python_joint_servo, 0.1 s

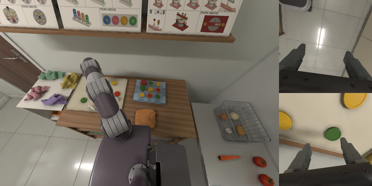R joints 57 62 20 50 0 31 0, 386 -684 98, 16 -24 -96, 83 56 -1, 71. L joints 43 16 35 98 0 31 -43, 323 432 191, 0 0 -100, 0 100 0, 94. Torso joints 812. Base. Head -86 57. Camera -53 -71 844, 4 -54 -84, -100 -7 0
right.servo_j([0.990, 1.083, 0.341, 0.880, -0.004, 0.541, -0.008])
right.gripper.move(0.071)
left.servo_j([0.750, 0.282, 0.611, 1.712, 0.000, 0.537, -0.750])
left.gripper.move(0.094)
torso.move(0.812)
base.move(0.000, 0.000, 0.000)
head.move(-1.499, 1.000)

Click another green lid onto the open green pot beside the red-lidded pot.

right.servo_j([0.954, 1.169, 0.294, 0.799, 0.005, 0.572, -0.023])
left.servo_j([0.751, 0.281, 0.612, 1.714, 0.001, 0.536, -0.751])
head.move(-1.498, 1.000)
